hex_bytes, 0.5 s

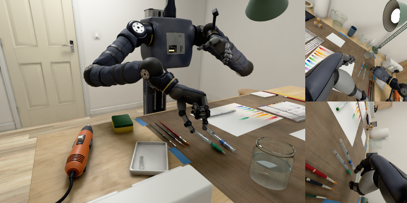R 134 233 475, 22 79 -58, 95 -4 30, 13, tips 15 27 124, 15 66 126, 6 44 74, -10 40 66, -21 39 60. L 248 34 760, -62 42 -67, -79 -26 56, 96, tips 15 12 123, 21 -106 124, 4 -106 125, -13 -107 122, -28 -104 102. Camera 1043, 0 31 95, 100 0 0

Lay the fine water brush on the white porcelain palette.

8EE9B988A76D809727DE6800800800800800800800800800800800800800800800800800800800800800000800800800800800800800800800800800800800800800
